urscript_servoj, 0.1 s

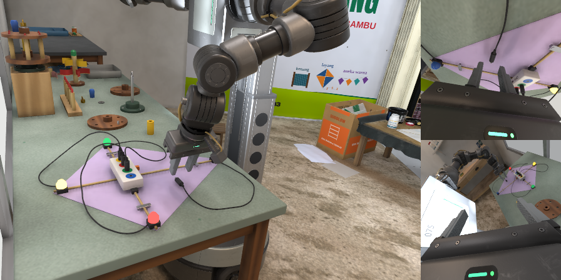R joints 85 56 -54 144 -41 21 -47, 327 -86 429, -9 91 -41, 91 -9 -41, 110. L joints 67 83 -93 98 -56 16 23, 371 508 50, 7 -40 -91, 99 16 0, 34. Torso joints 763. Camera 599 1159 431, -38 -83 -40, -92 39 8
servoj([1.4820, 0.9760, -0.9428, 2.5075, -0.7121, 0.3649, -0.8134]) # right
rq_move(0) # right
servoj([1.1716, 1.4564, -1.6165, 1.7147, -0.9729, 0.2826, 0.4100]) # left
rq_move(177) # left
set_torso([0.763])

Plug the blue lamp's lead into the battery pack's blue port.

servoj([1.4792, 0.9774, -0.9436, 2.5093, -0.7113, 0.3631, -0.8161]) # right
servoj([1.1617, 1.4309, -1.6810, 1.6800, -0.8994, 0.2791, 0.3976]) # left
rq_move(176) # left
set_torso([0.764])
